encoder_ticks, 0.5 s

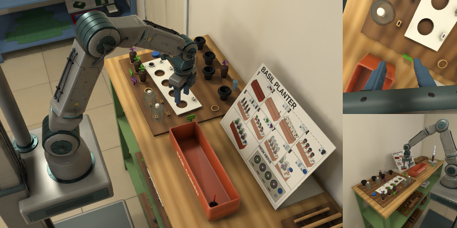R joints 9 21 22 109 -8 53 -107, 508 81 157, -2 2 -100, 82 57 -1, 48. Torso joints 524. Base. Camera 106 -893 1174, 24 64 -73, 93 -36 -1
2149,2286,2304,3290,1957,2647,827,48,524,0,0,2048

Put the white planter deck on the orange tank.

2057,2388,2397,3197,1853,2667,631,51,524,0,0,2048
